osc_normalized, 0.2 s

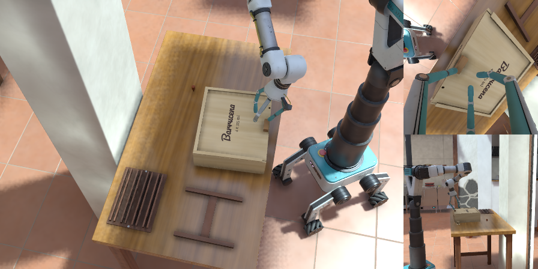R 490 -60 143, 29 -10 -95, 84 -46 30, 48, tips 0 -45 202, 20 11 199, -20 11 199. Base. Camera 1034 776 1611, -18 -49 -85, -92 39 -3

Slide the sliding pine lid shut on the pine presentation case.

[0.148, -0.275, 0.030, 0.031, -0.023, 0.087, 0.87, 0.000, 0.046, -0.018, -0.060, -0.035, -0.022, 0.059, -0.034, -0.021, -0.001, 0.003, 0.000]
